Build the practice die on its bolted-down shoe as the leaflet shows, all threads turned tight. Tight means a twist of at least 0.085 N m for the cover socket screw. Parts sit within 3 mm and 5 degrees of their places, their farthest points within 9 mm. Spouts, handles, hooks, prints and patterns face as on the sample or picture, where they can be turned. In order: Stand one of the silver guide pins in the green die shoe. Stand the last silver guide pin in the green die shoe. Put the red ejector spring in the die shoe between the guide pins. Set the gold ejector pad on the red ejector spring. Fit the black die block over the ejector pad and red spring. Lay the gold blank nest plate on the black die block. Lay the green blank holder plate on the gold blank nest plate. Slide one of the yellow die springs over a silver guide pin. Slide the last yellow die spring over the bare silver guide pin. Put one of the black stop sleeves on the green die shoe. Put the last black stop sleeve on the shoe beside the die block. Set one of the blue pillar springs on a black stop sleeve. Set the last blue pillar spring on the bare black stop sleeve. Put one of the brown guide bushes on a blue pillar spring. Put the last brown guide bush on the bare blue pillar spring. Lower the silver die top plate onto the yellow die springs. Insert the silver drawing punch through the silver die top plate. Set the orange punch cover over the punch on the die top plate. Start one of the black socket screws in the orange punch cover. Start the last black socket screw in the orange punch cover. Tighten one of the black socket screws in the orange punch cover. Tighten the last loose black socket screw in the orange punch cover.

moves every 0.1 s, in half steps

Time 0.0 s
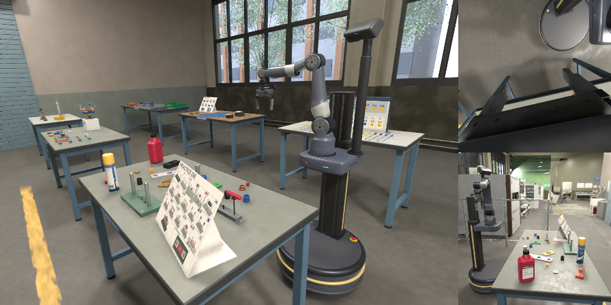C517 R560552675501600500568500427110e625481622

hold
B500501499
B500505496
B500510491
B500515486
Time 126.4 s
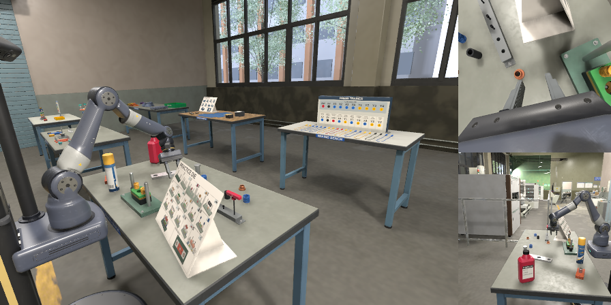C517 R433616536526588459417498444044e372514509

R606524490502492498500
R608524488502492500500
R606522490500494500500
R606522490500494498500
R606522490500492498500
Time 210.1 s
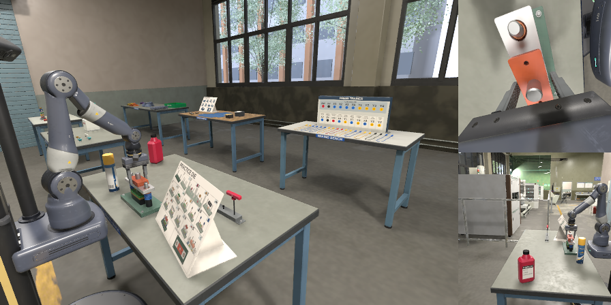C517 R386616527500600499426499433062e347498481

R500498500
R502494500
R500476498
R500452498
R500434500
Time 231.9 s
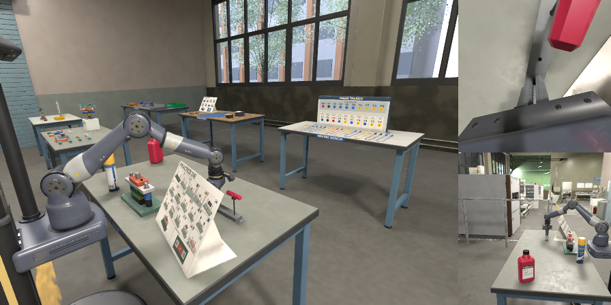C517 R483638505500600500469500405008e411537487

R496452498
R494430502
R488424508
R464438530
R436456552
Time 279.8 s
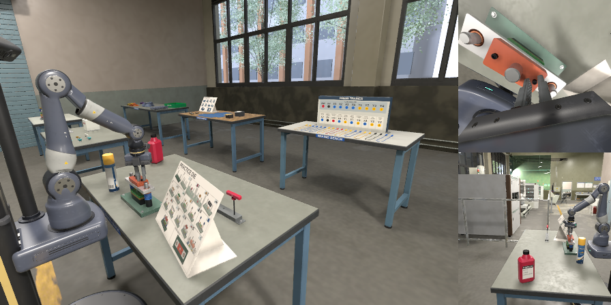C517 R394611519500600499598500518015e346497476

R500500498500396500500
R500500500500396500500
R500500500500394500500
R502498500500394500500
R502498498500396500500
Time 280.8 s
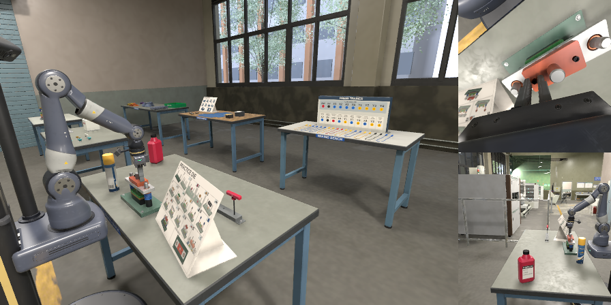C517 R394611519500600500445500584015e345497476

R500500498498394500500
R500500498498394500500
R500498500500394500500
R500498500500396500500
R500500498500396500500
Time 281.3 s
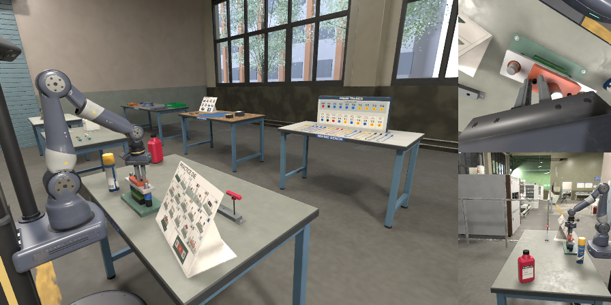C517 R394611519500600500400500500015e345497476

R500500498500394500500
R500500498500396500500
R500500500500396500500
R500500500500394500500
R500500500500394500500
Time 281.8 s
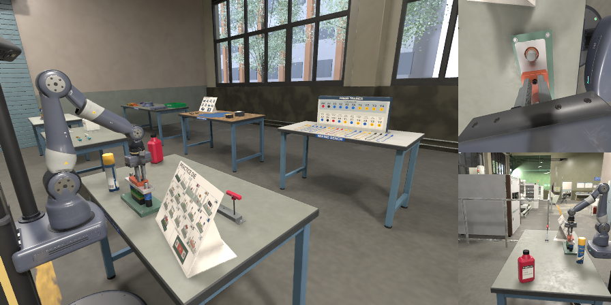C517 R394611519500600500445500416015e346497476

R500498498500396500500
R500498498500396500500
R502500500500402500500
R500500500500440500500
R500500500500478500500
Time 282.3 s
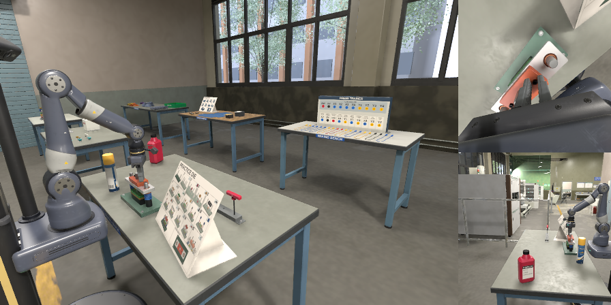C517 R394611519500600500518500402015e346497476

hold
R500500498500500500485
hold
hold
hold
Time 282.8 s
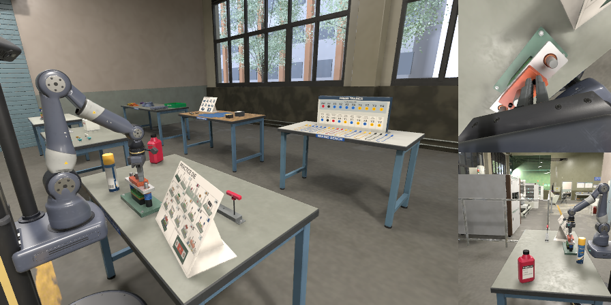C517 R394611519500600500518500402008e346497476

R500498500500508500500
R500498500500544500500
R500498500500582500500
R500498500500602500500
R500498500500604500500
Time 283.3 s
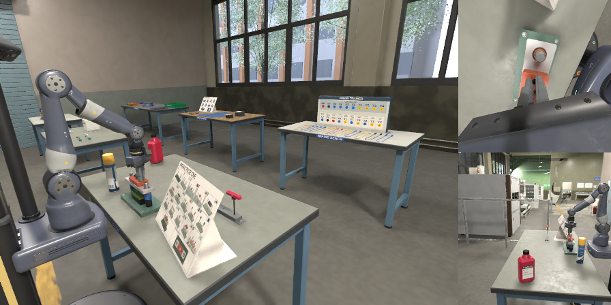C517 R394611519500600499458499409008e346497476

R500498500500604500500
R500498500500606500500
R500498500500604500500
R500498500500604500500
R500498500500604500500
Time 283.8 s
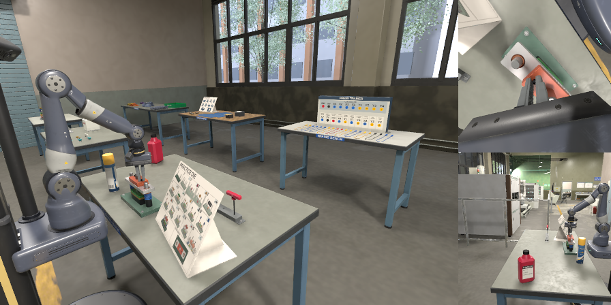C517 R394611519500600500401500485008e346497476

R500498500500604500500
R502498500500604500500
R502498500500606500500
R500498500500606498500
R500498500500604498500
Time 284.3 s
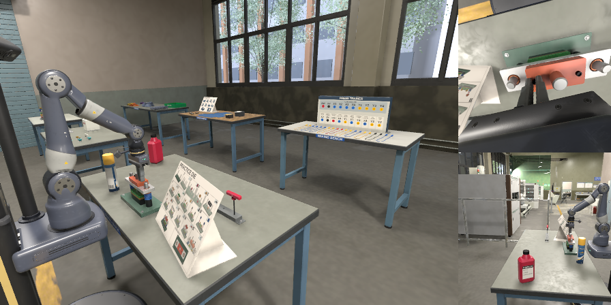C517 R394611519500600499433501574008e346497476

R500498500500604500500
R500498500500606500500
R500498500500604500500
R500498500500606500500
R500498500500606500500
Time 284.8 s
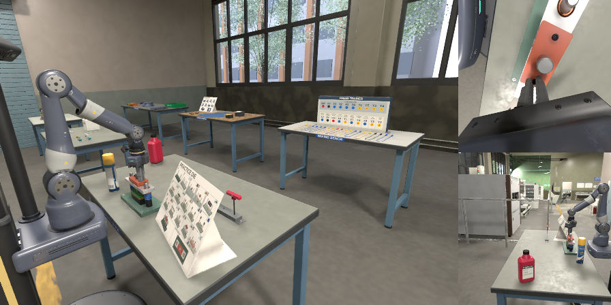C517 R394611519500600499526501597008e346497476

R502498500500604500500
R502498500500604500500
R500498500500606498500
R500498500500606498500
R500498500500604500500
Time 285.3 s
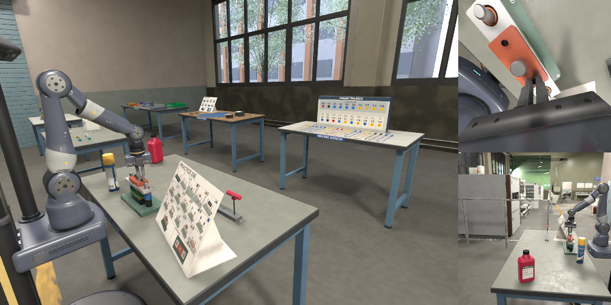C517 R394611519500600499595500532008e346497476

R500498500500606500500
R502498500500604500500
R502498500500604500500
R502498500500596498500
R500498500500560498500
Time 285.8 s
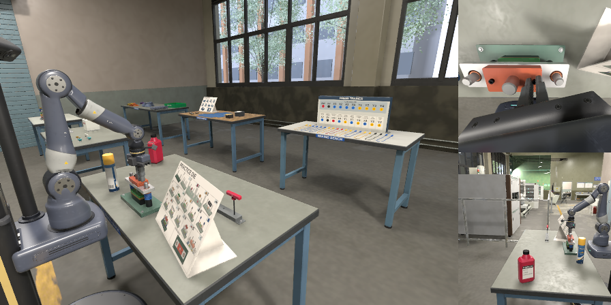C517 R394611519500600499583500444008e346497477

R500498500500522498500
hold
hold
R502498500500500500510
R502498500500500500507
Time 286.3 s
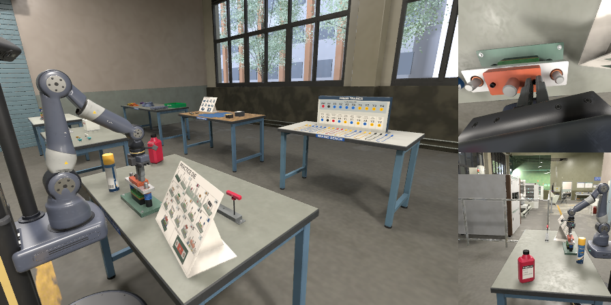C517 R394611519500600499580500441013e346497477

hold
hold
R498498498500492500500
R498498498500456500500
R500500498500416500500
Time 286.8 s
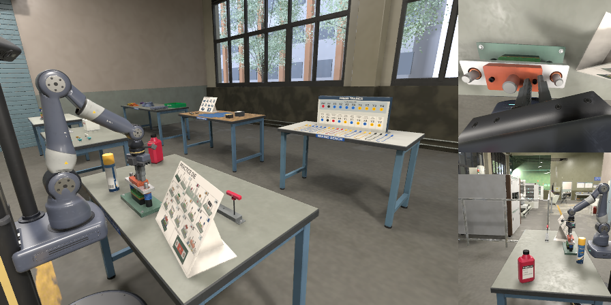C517 R394611519500600499592500461015e346497476

R502500498500398500500
R500500498500396500500
R500500500500396500500
R500500500500396500500
R500500500500394502500
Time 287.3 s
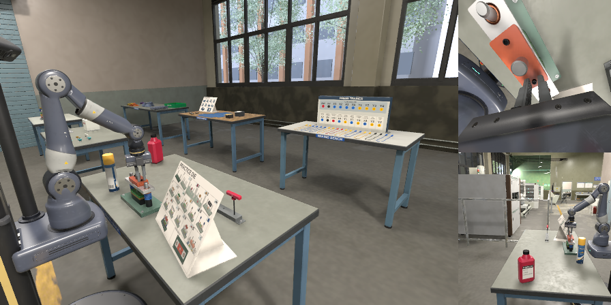C517 R394611519500600499584500554015e346497476

R500500498500394502500
R500500498500394500500
R500498498500394500500
R500498500500396500500
R500500500500394500500
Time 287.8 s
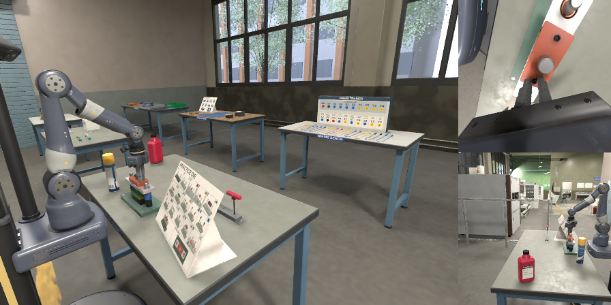C517 R394611519500600499501501600015e345497476

R500500500500394500500
R500500498500394500500
R500500498500396500500
R500500500500396500500
R500498500500394500500
